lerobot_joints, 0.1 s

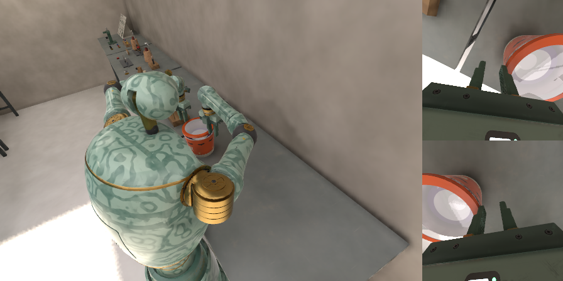R joints 90 -18 -75 62 117 -127 120, 462 151 930, 0 -1 -100, 5 -100 1, 29. L joints 117 71 -110 112 124 -102 74, 453 370 931, 0 1 -100, 5 -100 -1, 29. Torso joints 262. Base. Camera -130 -527 1621, 50 59 -63, 69 -71 -12
{"right_j1.pos": 89.8, "right_j2.pos": -18.0, "right_j3.pos": -74.8, "right_j4.pos": 62.5, "right_j5.pos": 116.7, "right_j6.pos": -127.1, "right_j7.pos": 119.8, "right_grip.pos": 27, "left_j1.pos": 117.3, "left_j2.pos": 71.1, "left_j3.pos": -109.6, "left_j4.pos": 111.7, "left_j5.pos": 124.4, "left_j6.pos": -102.0, "left_j7.pos": 74.0, "left_grip.pos": 26, "t1.pos": 261.7, "forward.pos": 0.0, "left.pos": 0.0, "turn_left.pos": 0.0}

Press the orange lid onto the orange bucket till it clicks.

{"right_j1.pos": 89.0, "right_j2.pos": -18.0, "right_j3.pos": -74.9, "right_j4.pos": 62.9, "right_j5.pos": 115.6, "right_j6.pos": -126.2, "right_j7.pos": 119.4, "right_grip.pos": 27, "left_j1.pos": 116.4, "left_j2.pos": 71.1, "left_j3.pos": -109.6, "left_j4.pos": 112.0, "left_j5.pos": 123.7, "left_j6.pos": -100.7, "left_j7.pos": 73.5, "left_grip.pos": 27, "t1.pos": 261.7, "forward.pos": 0.0, "left.pos": -0.1, "turn_left.pos": 0.0}
